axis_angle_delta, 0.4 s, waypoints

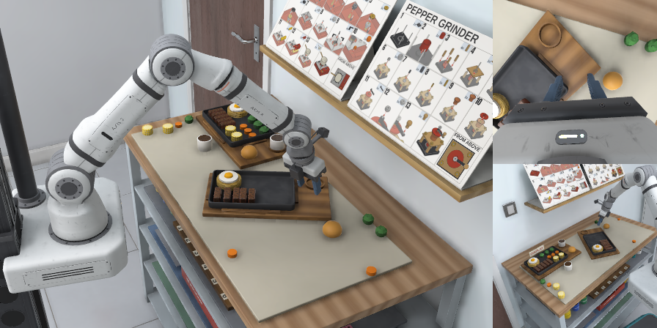R 691 -15 960, 27 19 -94, 55 -83 -1, 48. Base. Camera 181 -1333 1968, 20 81 -55, 97 -24 0

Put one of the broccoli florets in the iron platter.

position: 13.5 -9.5 -3.4; rotation: 0.53 -0.85 0.00 11.0
base: 0.0 0.0 0.0
